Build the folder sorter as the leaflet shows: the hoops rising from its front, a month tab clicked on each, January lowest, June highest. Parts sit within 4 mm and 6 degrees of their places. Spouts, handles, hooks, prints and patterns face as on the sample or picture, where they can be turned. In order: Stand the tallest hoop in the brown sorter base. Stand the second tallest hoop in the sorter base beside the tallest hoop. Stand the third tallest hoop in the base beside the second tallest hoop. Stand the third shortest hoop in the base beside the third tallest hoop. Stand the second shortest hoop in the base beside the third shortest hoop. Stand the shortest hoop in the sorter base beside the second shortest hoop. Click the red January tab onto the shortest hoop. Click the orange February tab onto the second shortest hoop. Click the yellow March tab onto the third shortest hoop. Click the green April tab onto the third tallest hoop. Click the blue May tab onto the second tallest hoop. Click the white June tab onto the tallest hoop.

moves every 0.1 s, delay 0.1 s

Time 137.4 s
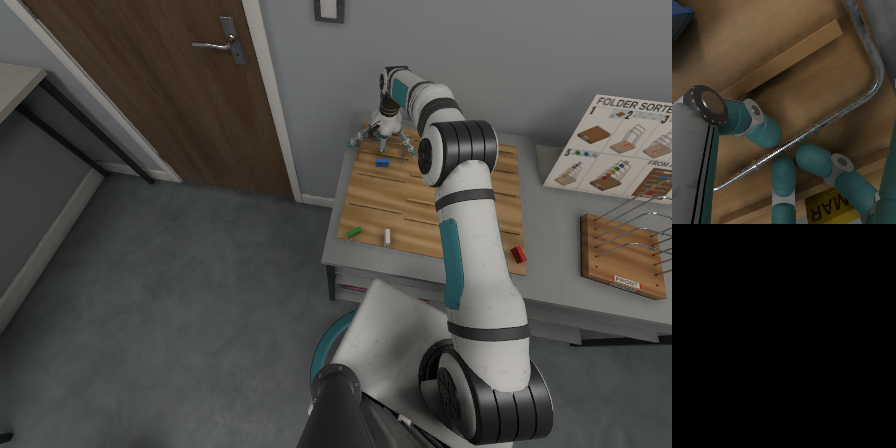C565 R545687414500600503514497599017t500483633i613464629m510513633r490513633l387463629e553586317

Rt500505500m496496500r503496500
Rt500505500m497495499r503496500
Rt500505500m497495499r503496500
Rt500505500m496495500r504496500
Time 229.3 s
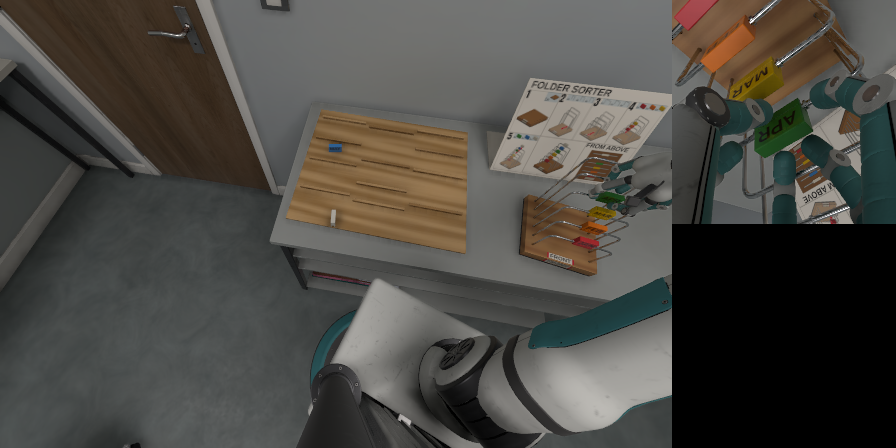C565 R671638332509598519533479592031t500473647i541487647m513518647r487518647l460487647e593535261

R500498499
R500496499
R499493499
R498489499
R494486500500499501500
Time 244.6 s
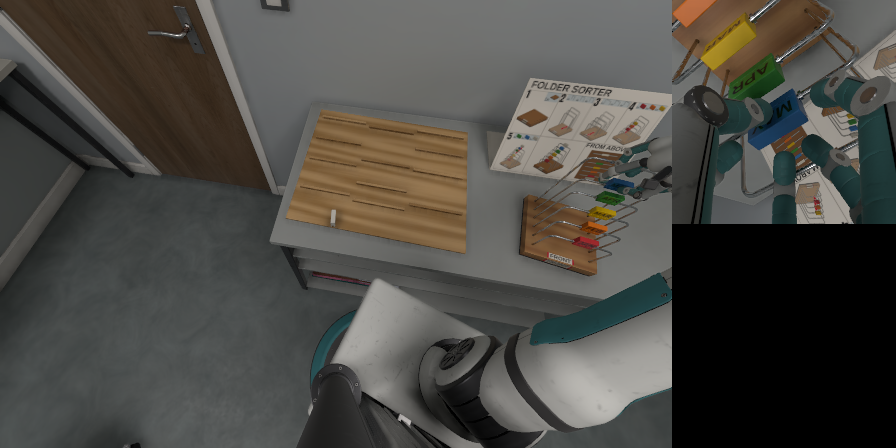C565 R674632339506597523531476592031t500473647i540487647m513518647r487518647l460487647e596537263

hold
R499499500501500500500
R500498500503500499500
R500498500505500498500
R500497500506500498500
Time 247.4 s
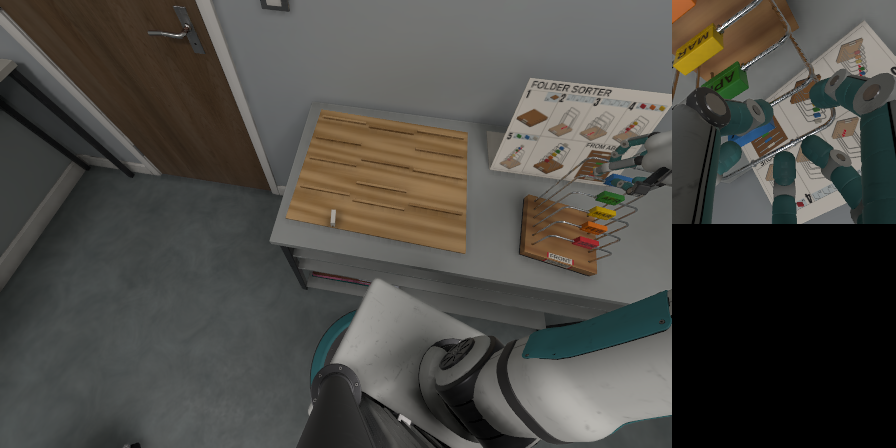C565 R659625339506593537520463591031t500473647i541487647m513518647r487518647l459487647e583530254

R437515499497486502500
R437516499497485502500
R437516499498483501500
R436516499498483501500
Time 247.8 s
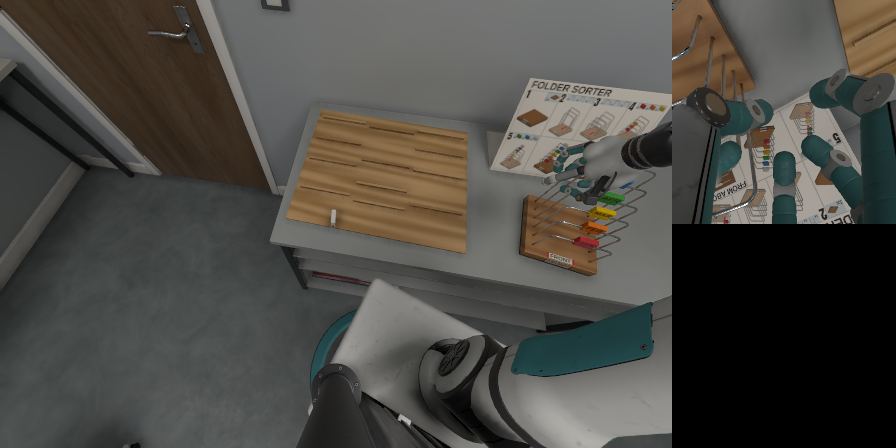C565 R631632339497594533499467594031t500473647i541487647m513518647r487518647l459487647e574527250

R436516499498482501500
R436516499498481501500
R437516499498481501500
R437515499498480500500
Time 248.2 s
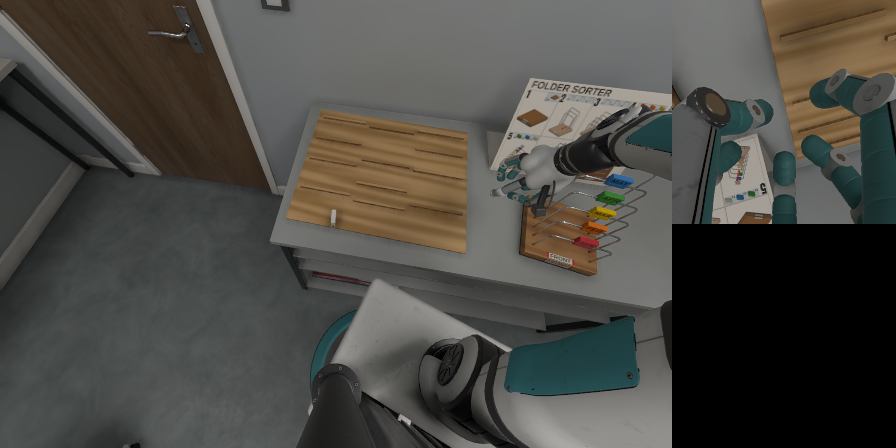C565 R603640339488595528473470592031t500473647i541487647m513518647r487518647l459487647e568525247

R437515499498479500500
R437516500499479501500
R437516500499478501500
R437516499499477500500
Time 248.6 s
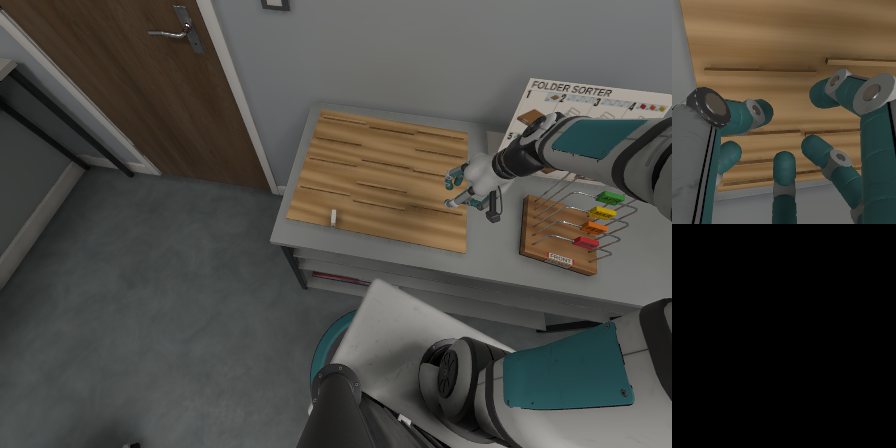C565 R575647339481596520445472579031t500473647i541487647m513518647r487518647l459487647e564525248

R437516500499477500500
R436516500499477500500
R436516500500476500500
R436516500500476500500
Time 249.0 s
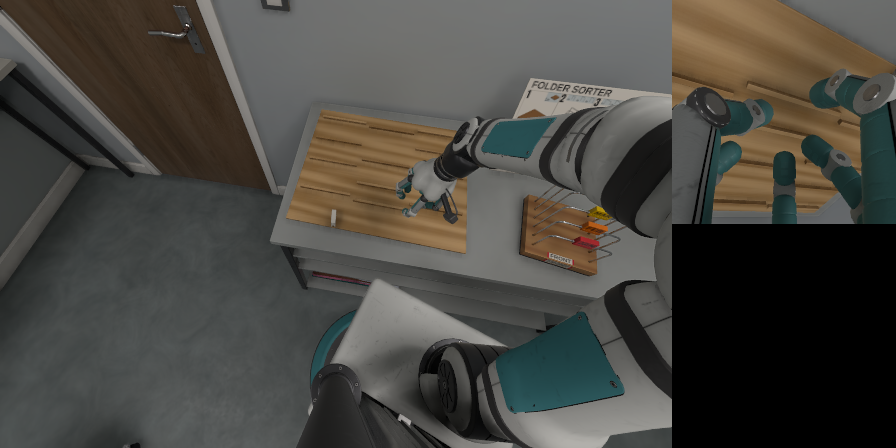C565 R547655338477597511421475555031t500473647i541487647m513518647r487518647l459487647e560526255

R437515500501477501500
R437515500501478501500
R438517500502479500500
R441517501502480500500
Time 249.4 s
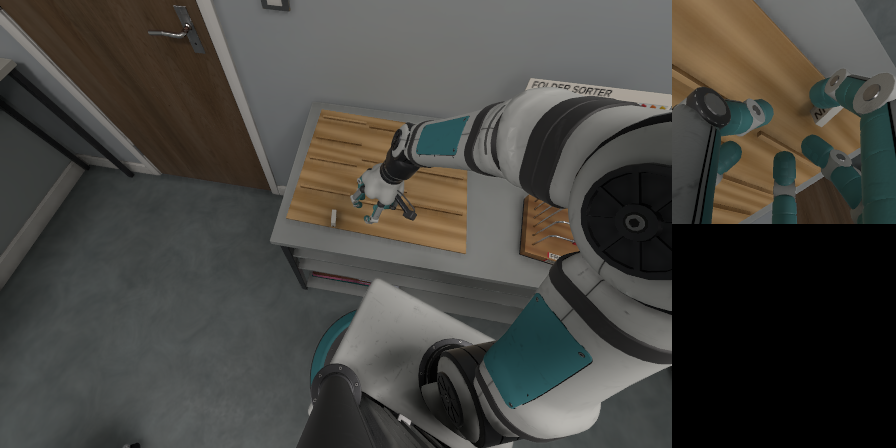C565 R519662338475597504407475525031t500473647i541487647m513518647r487518647l459487647e552530265

R452517500502484501500
R465517500502488502500
R481513500502493501500
R493509501
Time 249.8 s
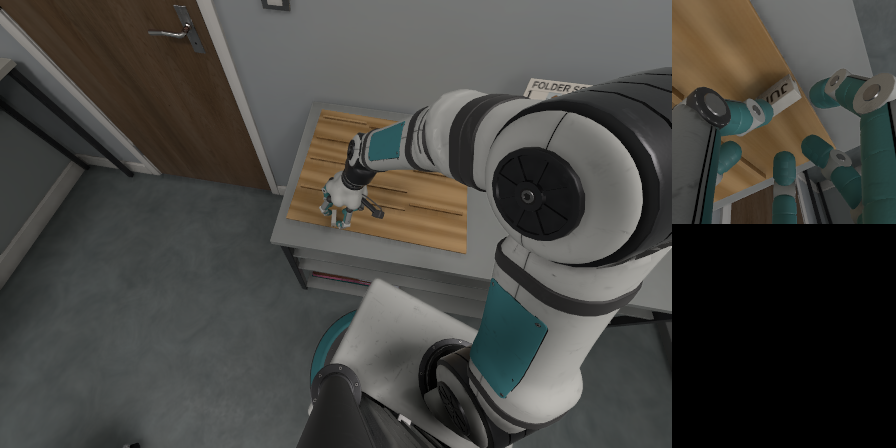C565 R503669338475597502403475506031t500473647i541487647m513518647r487518647l459487647e545534272

R498504500
R500501500500500501500
R501499499
R501499499
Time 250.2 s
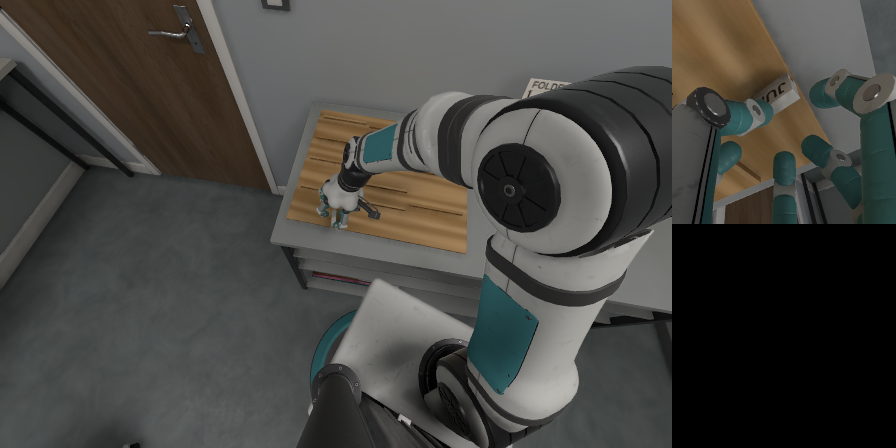C565 R503671338474597502404474506031t500473647i541487647m513518647r487518647l459487647e545535273

hold
hold
R501499499
hold
hold
R501499499
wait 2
R500502499
R500506499
R500512500
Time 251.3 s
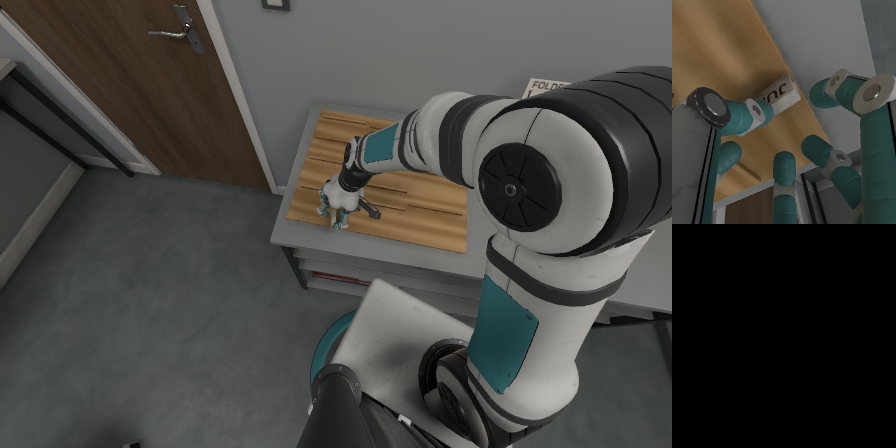C565 R503672338474597502404474506031t500473647i541487647m513518647r487518647l459487647e544535274

R500515500
R500515500
R501513499
R501509499
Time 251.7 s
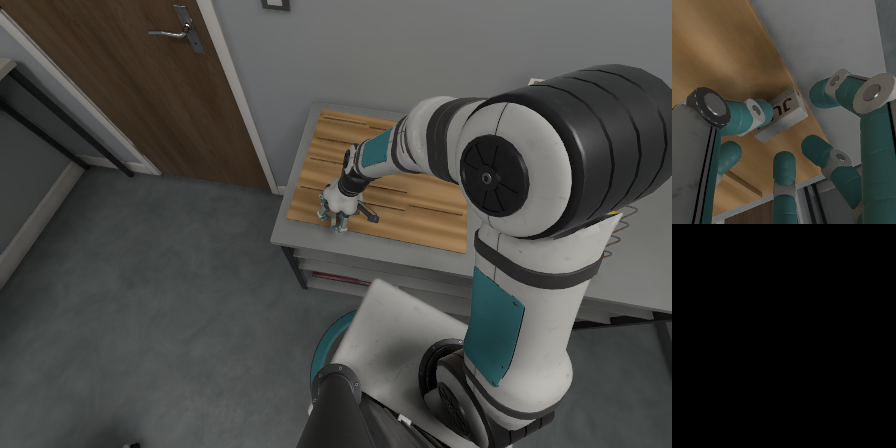C565 R503678339474597502404474506031t500473647i541487647m513518647r487518647l459487647e543538279

R500504499
hold
hold
hold
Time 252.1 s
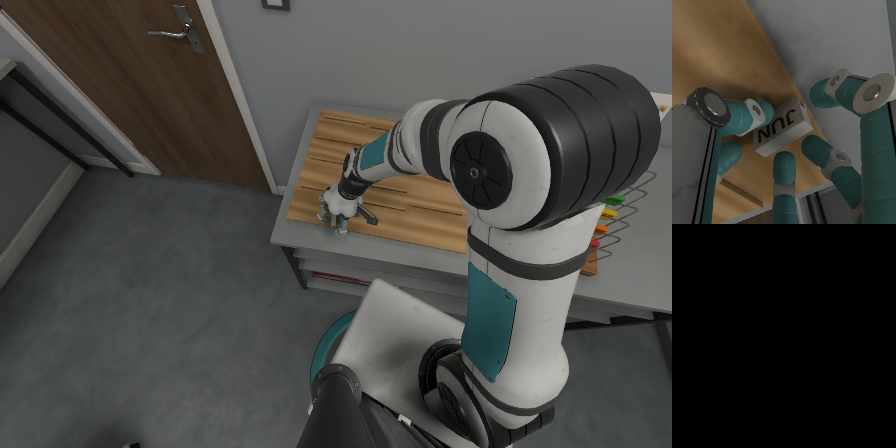C565 R503680339474597502404474506031t500473647i541487647m513518647r487518647l459487647e542539279

Rt500512501i493503502m496493500r504493500l507502502
hold
Rt500513500i493503502m496494500r504493500l507502502
Ri491503501m495494499r505494499l509503500
Rt500505498i490503500m495494499r505494499l510504499
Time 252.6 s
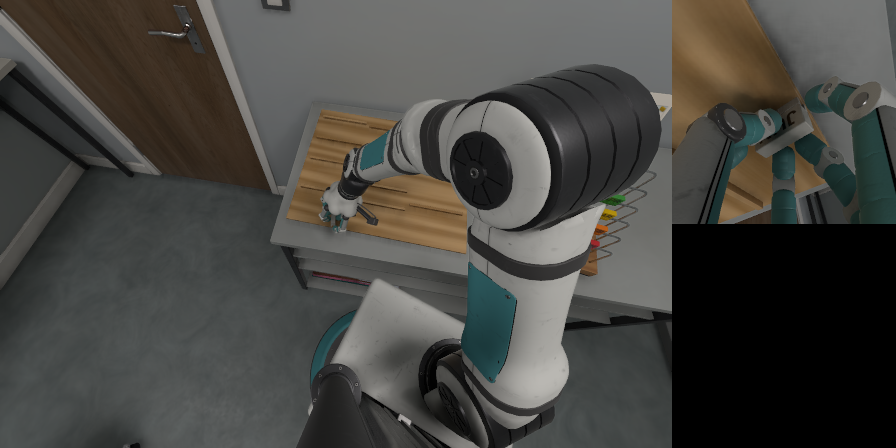C565 R503680339474597502404474506015t500485648i534489649m509513647r491513648l466489649e542539279

R501500499t500507496i489503498m495494499r506493498l511504499
Rt500510495i487504497m496494499r506492497l511504498
Rt500511494i486504496m495491497r507489494l511503498
Rt500512493m494488494r508486491l513503496
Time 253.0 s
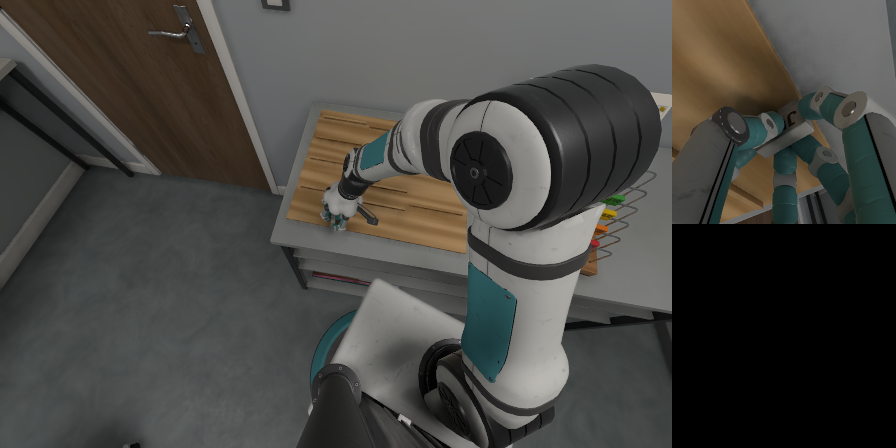C565 R503680339474597502404474506011t500486647i529492650m507512649r493512649l472492650e542539279

Rt500513492m494486492r506486491
Rt500514492m496488494r505486492
hold
R500499499
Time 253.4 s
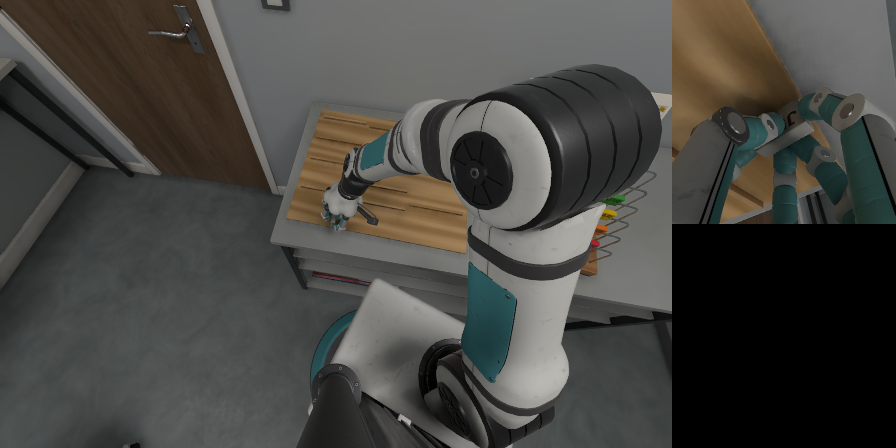C565 R503680339474597502404474506010t500487647i528491650m507511649r493511649l473492650e542539279

R500496499
R500492499
R500482499
R500475499
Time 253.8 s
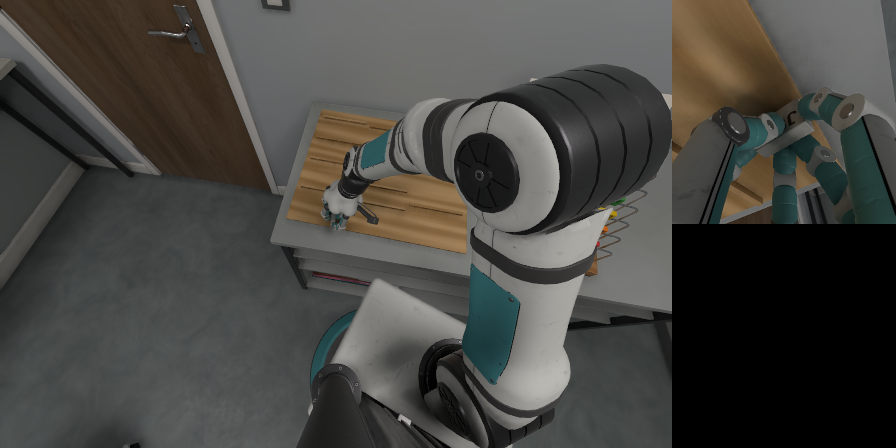C565 R503676338474597502404474506010t500487647i528491650m507511649r493511649l473492650e543537277

R501477499
R501483499
R500490499
hold
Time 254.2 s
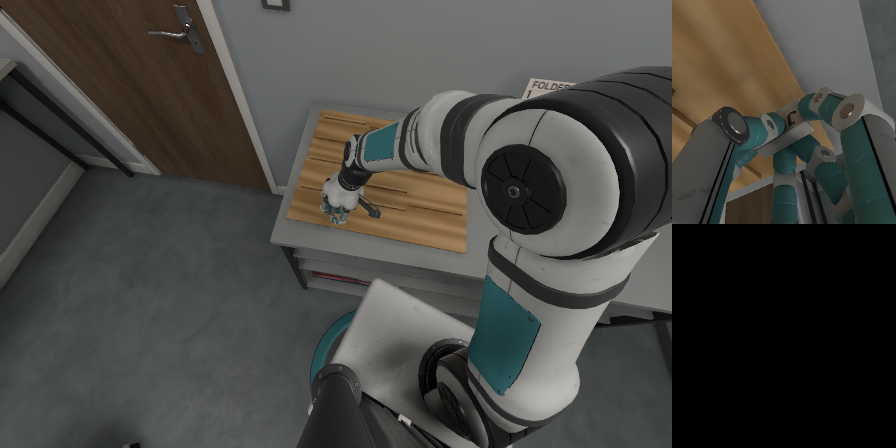C565 R503669339474597502404474506010t500487647i528491650m507511649r493511649l473492650e545534272

hold
hold
R507497499499503500500
R516495500499505500500
R529491500498509499500
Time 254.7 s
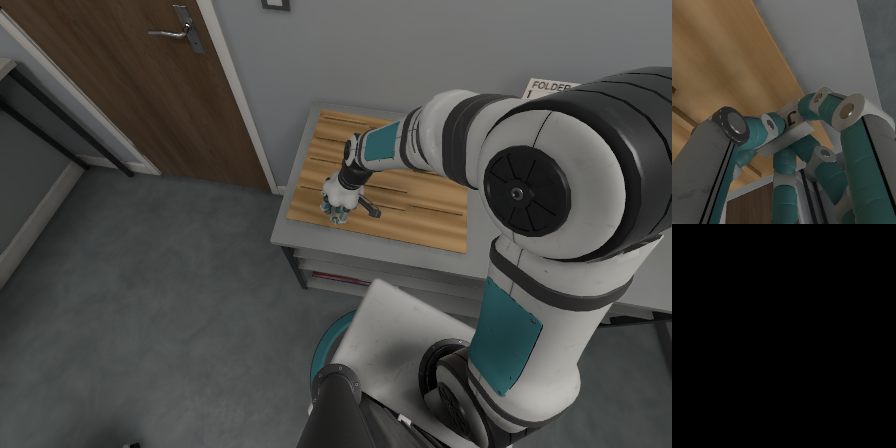C565 R505668339474597502404474509010t500487647i528491650m507511649r493511649l473492650e547533271

R541487500497513499500
R551483500497517499500
R558482499497520499500
R561481500497522499500
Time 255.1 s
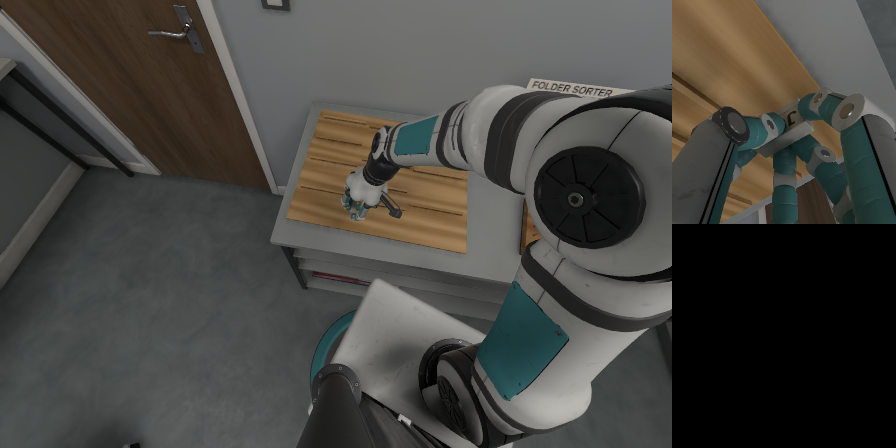C565 R523663339475597503408476530010t500487647i528491650m507511649r493511649l473492650e555530265

R562480500498522499500
R562480500498522499500
R562481500498522499500
R562481500499522499500
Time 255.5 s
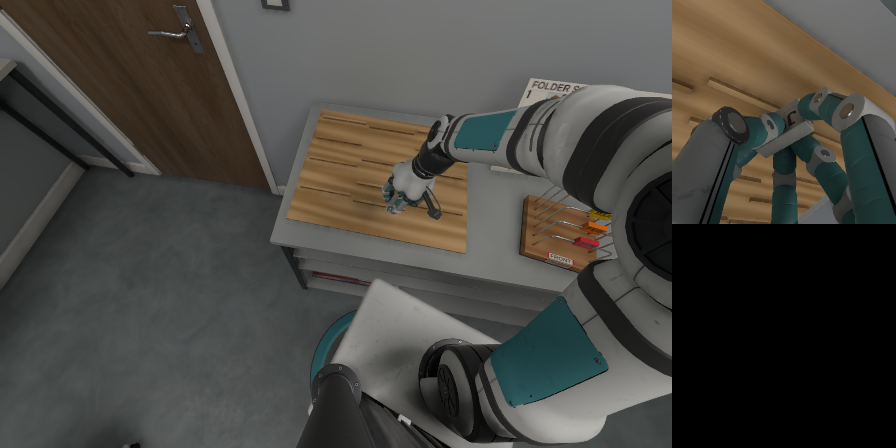C565 R550654340477597508423477560010t500487647i528491650m507511649r493511649l473492650e562527257

R562480501499522499500
R562481500499522499500
R562481500499522498500
R562480501499522498500
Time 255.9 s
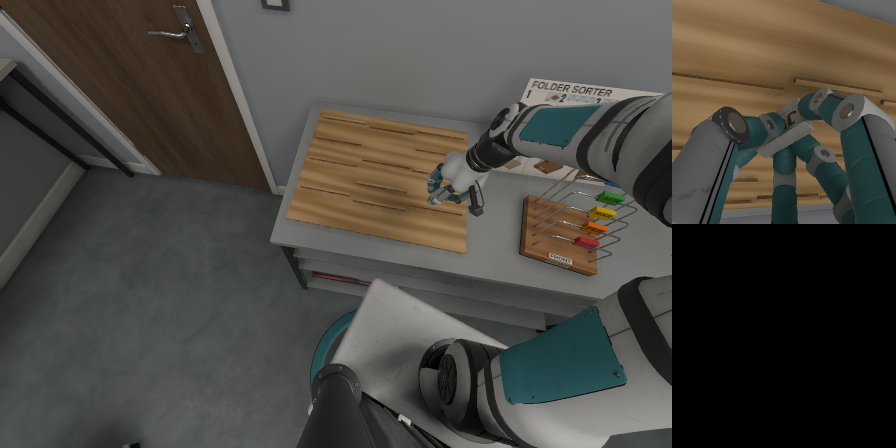C565 R577646340481597513447479582010t500487647i528491650m507511649r493511649l473492650e566526252

R562480501499521498500
R562481501500520499500
R562481500500519498500
R562481500500519498500
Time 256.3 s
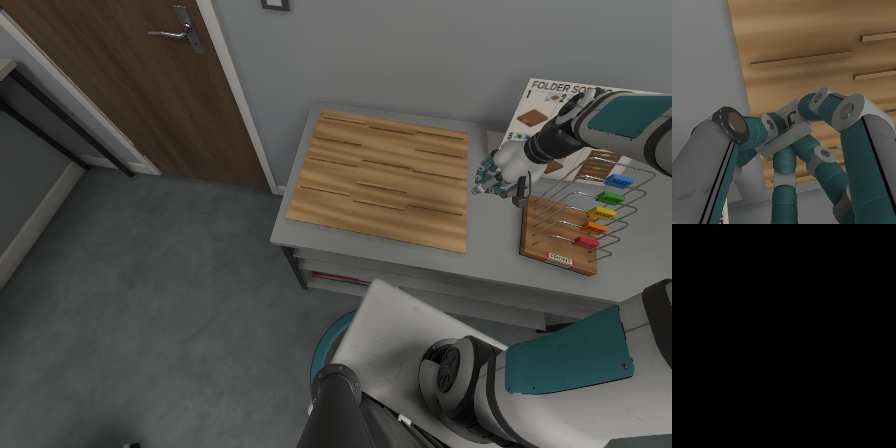C565 R604638341487598517474480595010t500487647i528491650m507511649r493511649l473492650e570526252

R561480500500519498500
R561481500500518498500
R561481501500517497500
R561481500500516497500
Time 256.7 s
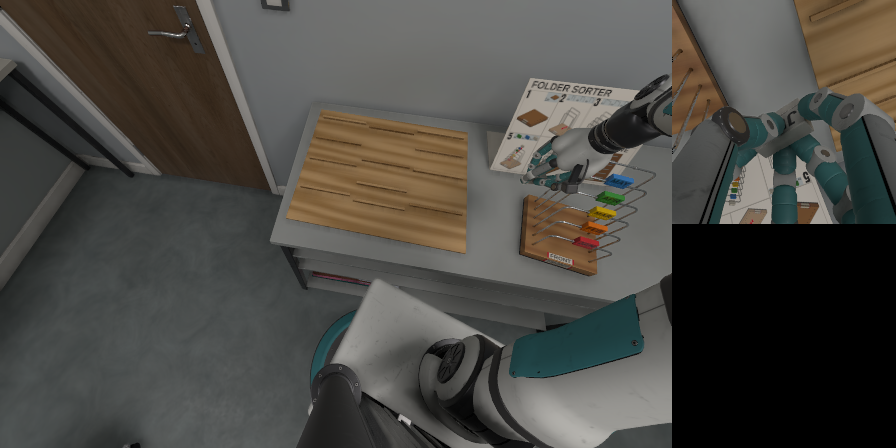C565 R631630341495598520501480598010t500487647i528491650m507511649r493511649l473492650e578529256

R561480500501516497500
R561481500501516497500
R559482500501515497500
R554486503501513497500
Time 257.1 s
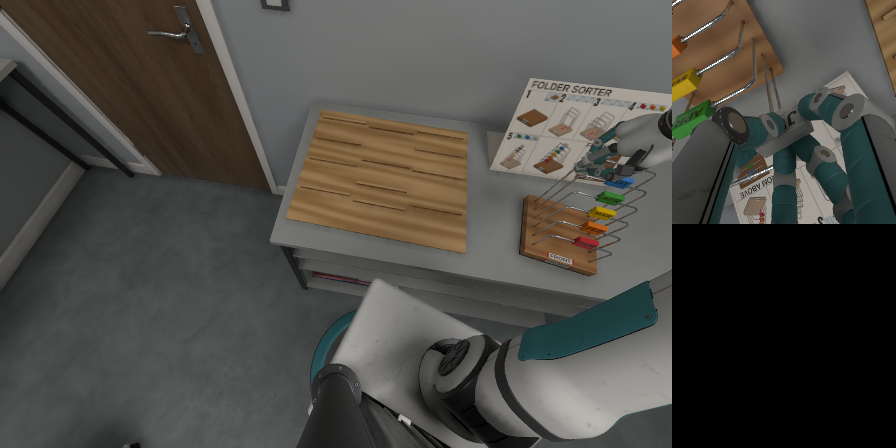C565 R658622342503598520524479595010t500487647i528491650m507511649r493511649l473492650e588533261

R546491505501511497500
R534498508501508497500
R522503510501504498500
R511505508501502499500
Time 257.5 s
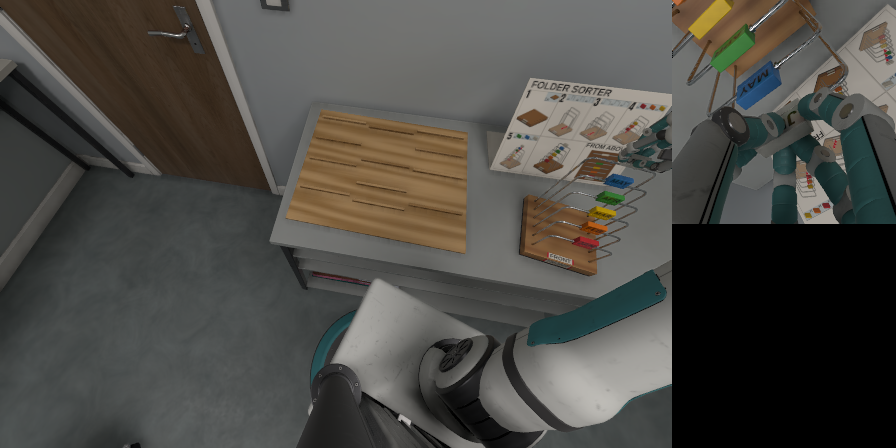C565 R675619345509597521536478591010t500487647i528491650m507511649r493511649l473492650e595538265

R504504505
R500502502
R499500500
hold
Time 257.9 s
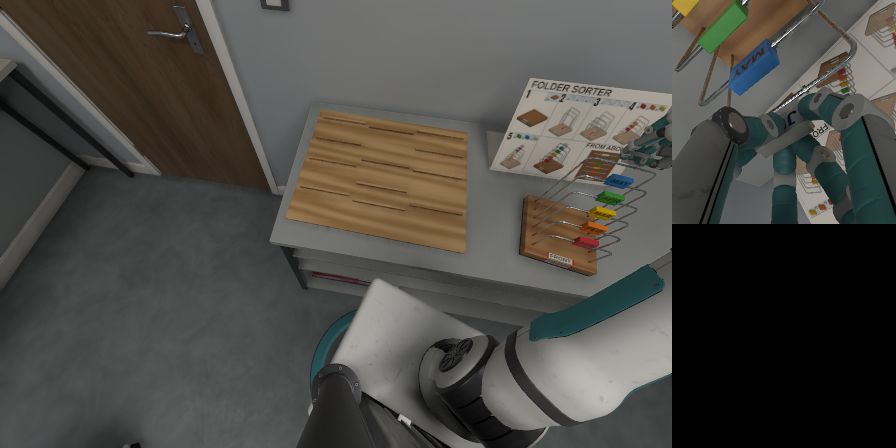C565 R678621347510597521537477590010t500487647i528491650m507511649r493511649l473492650e597540267

hold
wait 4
R499500499500499500500
R499501500500498500500
R499503501499497501500
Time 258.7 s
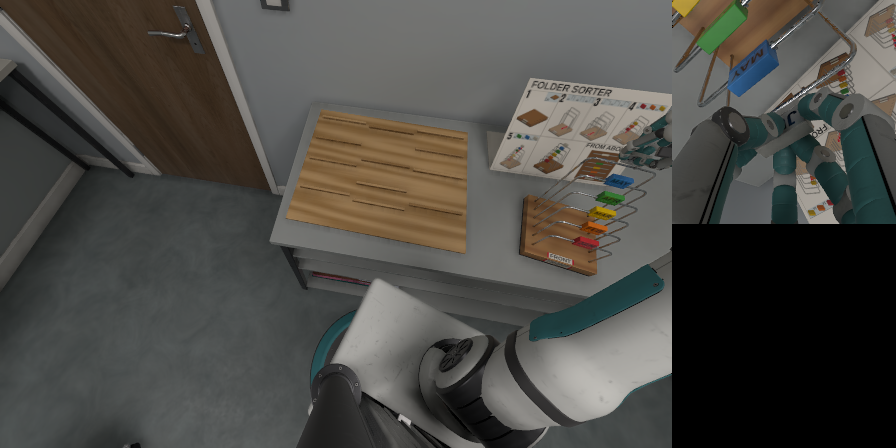C565 R678622348510597521536477590010t500487647i528491650m507511649r493511649l473492650e597540268

R499504502499497501500
R499506501
R499506499500499500500
R499505499
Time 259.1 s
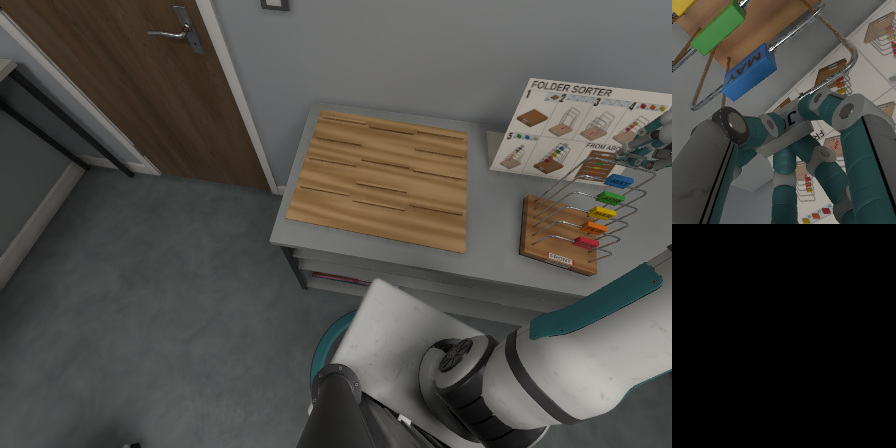C565 R677624348508598520533478592010t500487647i528491650m507511649r493511649l473492650e598541269

R500504499
R500504499
R500503499
hold
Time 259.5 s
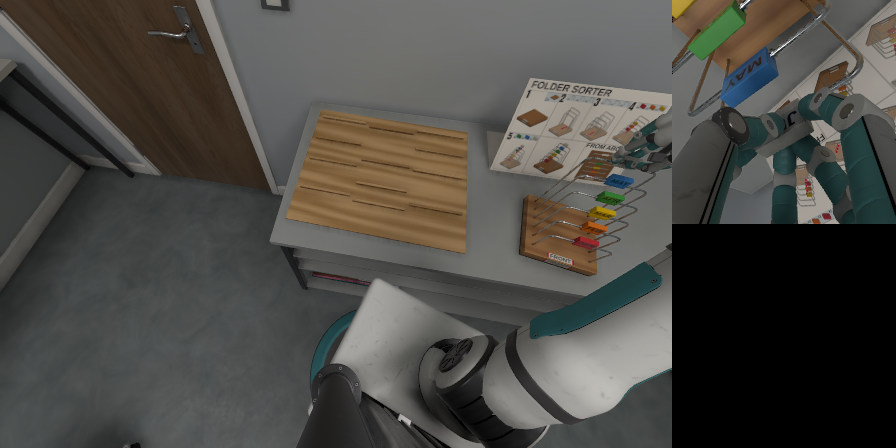C565 R677626349508598520533478592010t500487647i528492650m507511649r493511649l473492650e599541269

hold
R499501497
R498501496
R498501494
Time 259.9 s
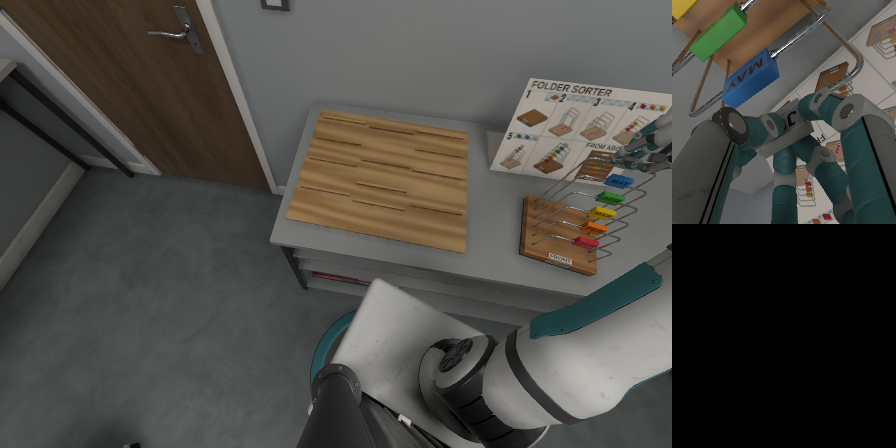C565 R677626348508598520533478592010t500487647i528492650m507511649r493511649l473492650e599541269

R497500493
R497500494
R498500495
hold
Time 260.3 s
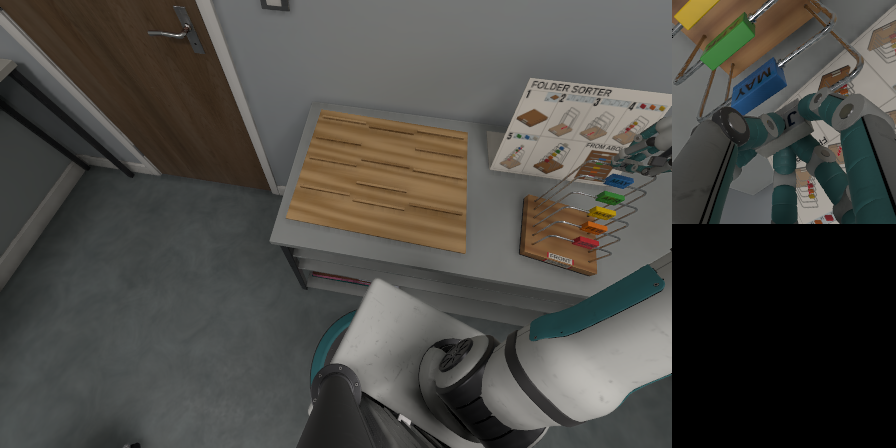C565 R676626346508598520533478592010t500487647i528492650m507511649r493511649l473492650e597540267

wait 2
Rt500490499i510497500m505506501r495506501l490497500
Ri508497499l492497499
Rt500490498r495506500
Rt500487499i509497499m504507500r496507500l491497499
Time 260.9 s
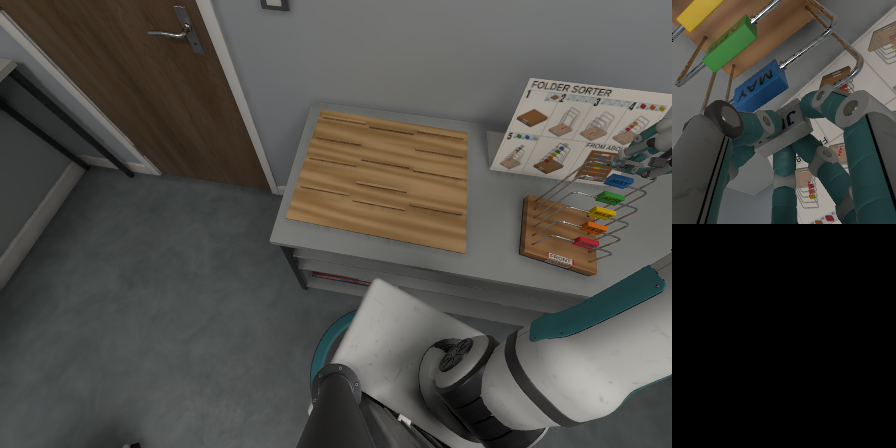C565 R676626346508598520533478592021t500479646i534490650m510514650r490514649l467490649e597540267

Rt500493501i506498499m503504500r498503499l493498499
Rt500497501i504498498m503503499r499501498l495498499
Rt500502501m501501498l498499498
Rm500500498
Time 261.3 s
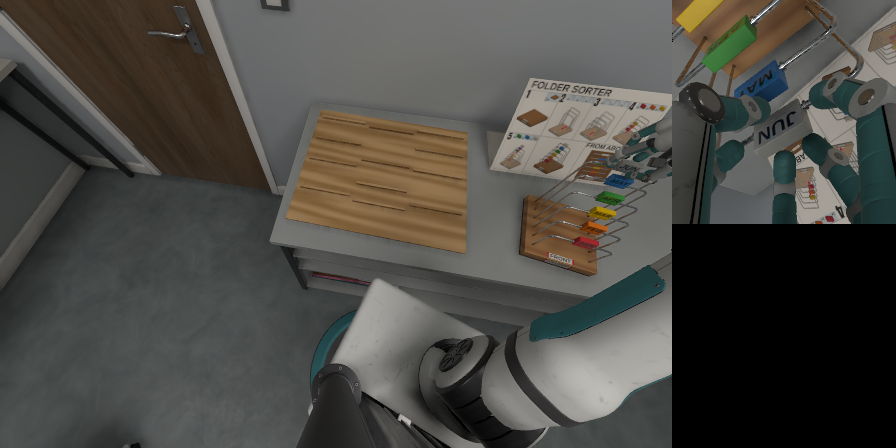C565 R676626346508598520533478592033t500471646i540487648m514519649r488518647l460487648e597540267

Rm499499498l499500499
Ri501500499
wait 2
R499499497
R498499496
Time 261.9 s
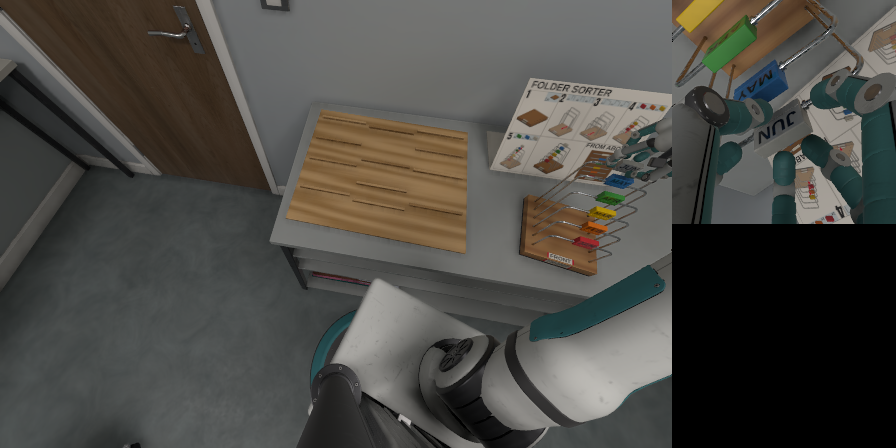C565 R676626345508598520533478592031t500473646i541487647m513518647r487517647l459487647e597540267

R498499495
R499499495
R499499496
R498499496
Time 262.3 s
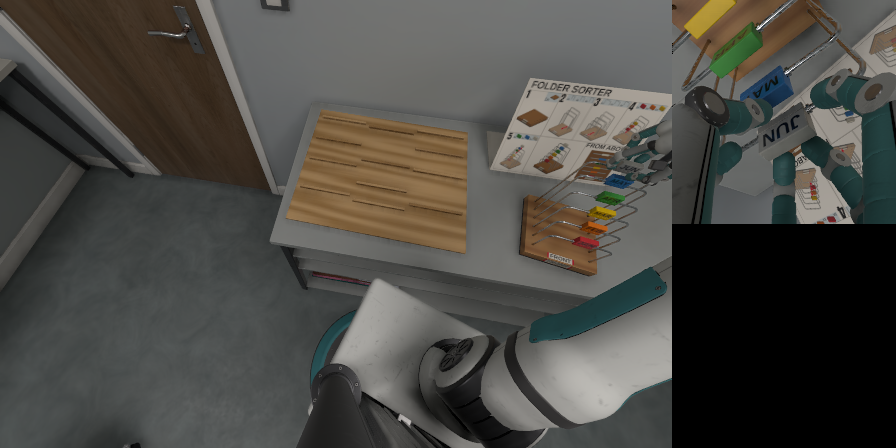C565 R676626344508598520533478592031t500473646i541487647m513518647r487518647l459487647e597539266

hold
R499499497
hold
R499499498
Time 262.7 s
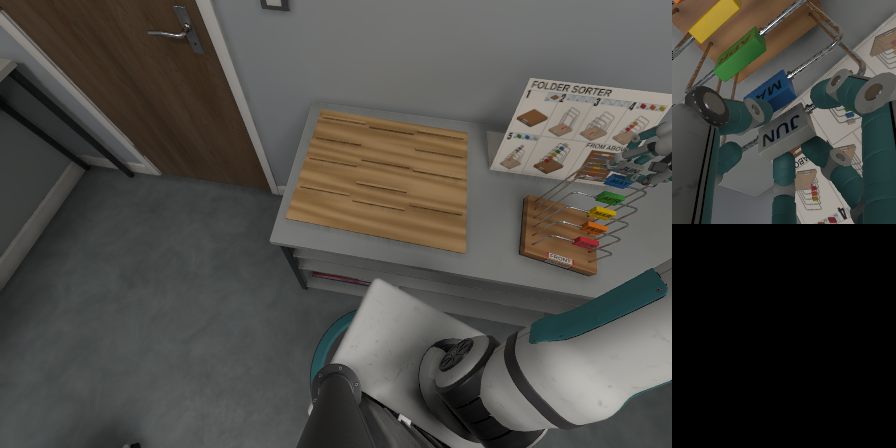C565 R675626343508598520533478592031t500473646i541487647m513518647r487518647l459487647e596538265

hold
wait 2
R500499498
hold
R499499498
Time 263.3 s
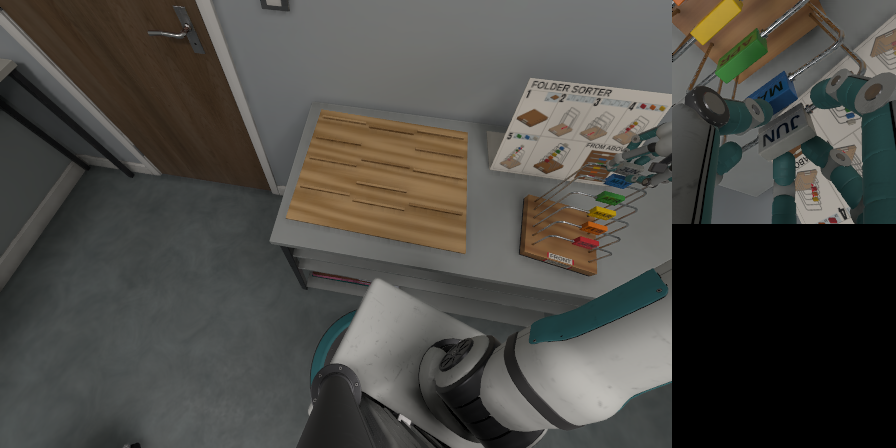C565 R675626342508598520533478592031t500473646i541487647m513518647r487518647l459487647e596538265

hold
R500499502
R502499505
R503500507
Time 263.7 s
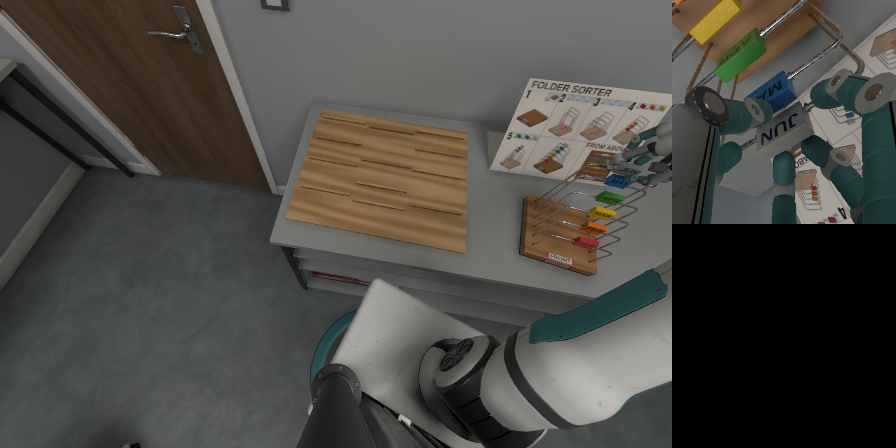C565 R676626344508598520533478592031t500473646i541487647m513518647r487518647l459487647e596539266

R503500508
R502499507
R502499505
R502498503
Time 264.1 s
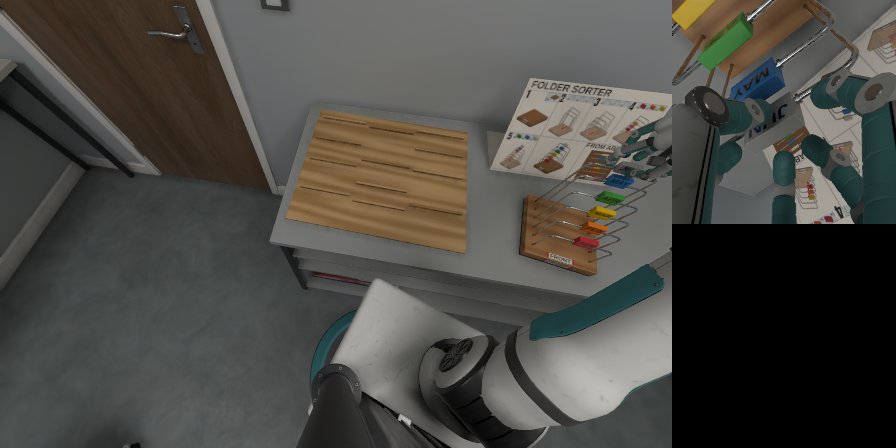C565 R677626347508598520533478592031t500473646i541487647m513518647r487518647l459487647e598541268

R501499502
R501500502
R501499502
hold
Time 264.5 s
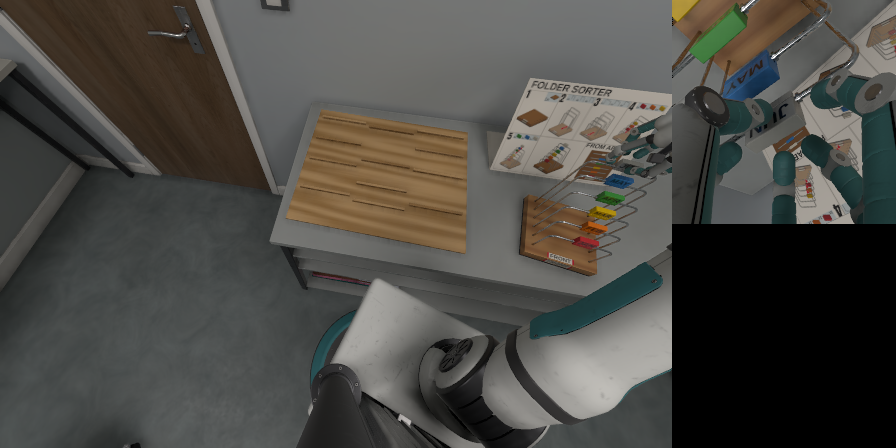C565 R677626348508598520533478592031t500473646i541487647m513518647r487518647l459487647e599541269

R500499500
R500499500
R500499500
hold
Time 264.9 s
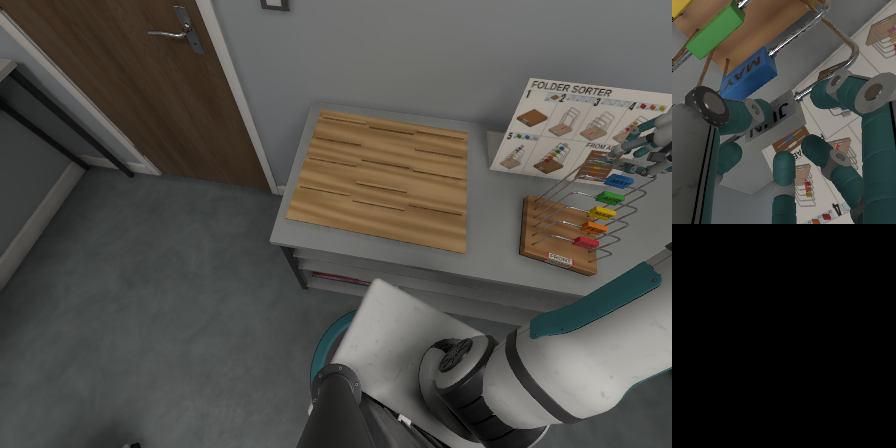C565 R678626349508598520533478592031t500473646i541487647m513518647r487518647l459487647e599542269

hold
R500499500
hold
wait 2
R499499497
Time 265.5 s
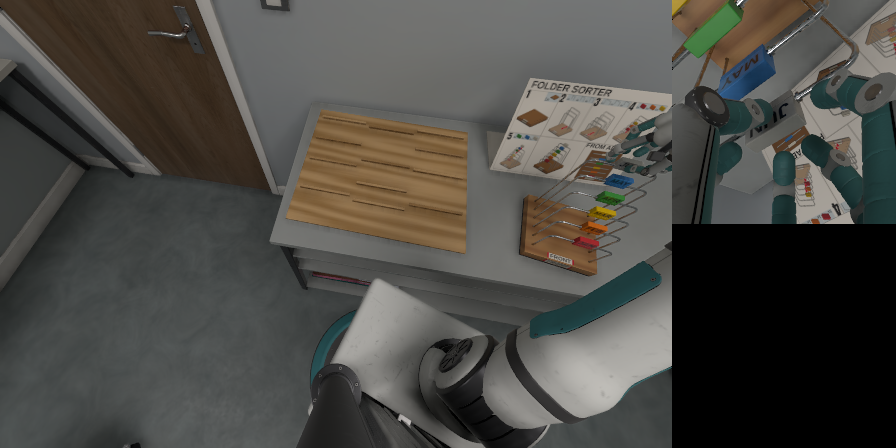C565 R678626349508598520533478592031t500473646i541487647m513518647r487518647l459487647e599542269

R498499495
hold
hold
hold
